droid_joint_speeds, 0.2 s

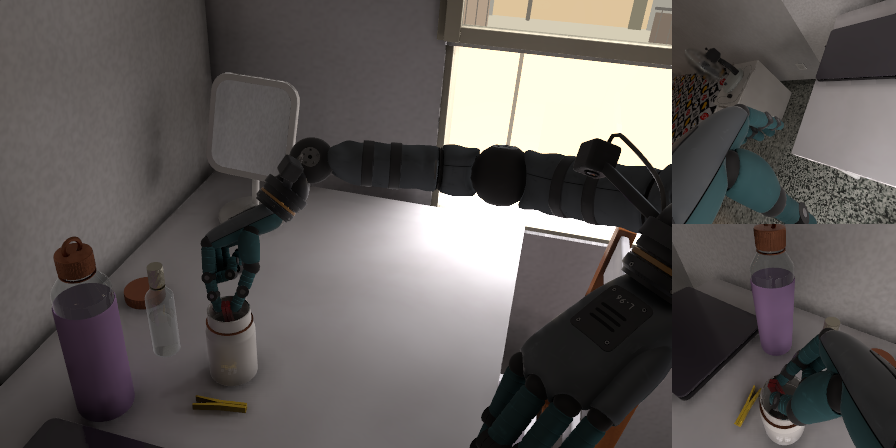R joints 56 70 -43 43 108 -55 -1, 519 -529 864, 29 51 -81, 87 -50 0, 0, tips 15 36 125, 16 59 127, 7 44 66, -10 42 58, -22 41 52. L joints 120 12 -84 93 -97 94 -100, 439 -44 1053, 0 0 -100, -100 0 0, 96, tips 15 12 123, 21 -106 124, 4 -106 125, -13 -107 122, -28 -104 102. Torso joints 622. Camera 738 192 1452, -40 -75 -53, -89 46 1

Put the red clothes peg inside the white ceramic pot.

[-0.03, 0.02, 0.00, 0.05, 0.01, 0.02, 0.03, 0.97, -0.002, -0.007, 0.001, -0.001, 0.010, 0.001, 0.000, 0.000, 0.000, 0.000, 0.000, 0.000, 0.000, 0.000, 0.000, 0.00, 0.00, 0.00, 0.00, 0.00, 0.00, 0.00, 0.00, 0.000, 0.000, 0.000, 0.000, 0.000, 0.000, 0.000, 0.000, 0.000, 0.000, 0.000, 0.000, 0.000, 0.000, 0.000, 0.000]
